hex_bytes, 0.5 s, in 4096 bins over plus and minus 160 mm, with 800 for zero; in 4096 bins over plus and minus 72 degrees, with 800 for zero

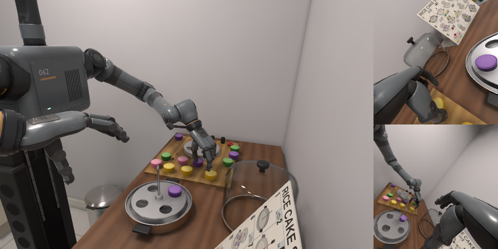R -183 212 391, 35 86 37, 60 -51 62, 96, tips 17 -13 122, 29 106 123, 6 107 125, -18 107 121. L 70 448 763, 6 100 3, -69 1 73, 39, tips 17 -9 123, 27 -84 125, 6 -44 75, -13 -40 66. Base. Camera 544, 0 35 94, 100 -1 0

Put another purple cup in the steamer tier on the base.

80080080080080080000080080080080080080080080080080080080022588A8398077B77DB97D800800800800800800800800800800800800800800800
